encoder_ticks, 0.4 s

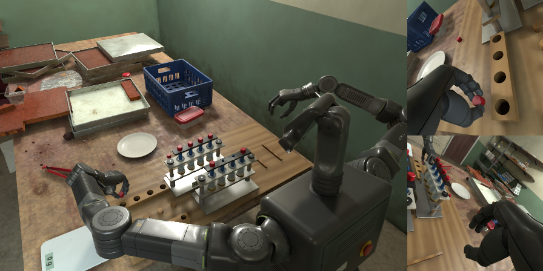R joints 138 82 -110 110 122 -50 -26, 497 -293 271, 23 25 -94, 63 70 34, 30, tips 15 24 124, 23 69 125, 7 69 125, -10 40 66, -21 39 60. L joints 99 51 -101 49 137 -67 -80, 623 388 53, 1 -3 -100, -41 91 -3, 12, tips 15 -33 124, 24 -61 125, 6 -60 125, -10 -40 61, -21 -40 55. Torso joints 151. Base. Camera -122 467 886, 66 -42 -62, -53 -85 1
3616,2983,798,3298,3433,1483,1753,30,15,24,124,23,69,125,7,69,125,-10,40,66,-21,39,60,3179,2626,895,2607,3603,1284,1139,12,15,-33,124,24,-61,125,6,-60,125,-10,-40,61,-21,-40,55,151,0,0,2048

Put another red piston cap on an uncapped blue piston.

3616,2983,798,3297,3433,1483,1752,30,15,24,124,23,69,125,7,69,125,-10,40,66,-22,39,59,3339,2722,832,2922,3502,1387,1434,0,16,-39,122,23,-57,124,6,-58,124,-10,-41,58,-21,-41,52,151,0,0,2048
